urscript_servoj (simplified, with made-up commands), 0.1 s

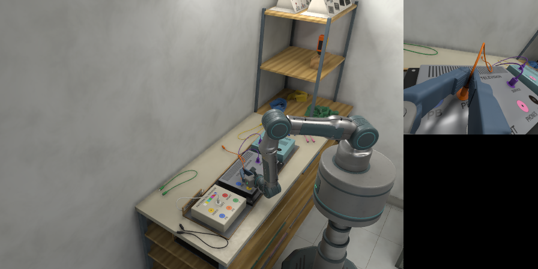R joints -24 73 115 -113 80 7, 557 -16 107, 68 -69 -24, -71 -71 2, 4. Torso joints 337. Base. Camera 333 1456 1325, 25 -80 -55, -96 -29 -2
servoj([-0.4112, 1.2733, 2.0106, -1.9679, 1.3876, 0.1223])
rq_move(244)
set_torso([0.337])
set_base([0.000, 0.000, 0.0000])

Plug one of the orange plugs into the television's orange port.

servoj([-0.4132, 1.2802, 2.0051, -1.9664, 1.3877, 0.1258])
rq_move(255)
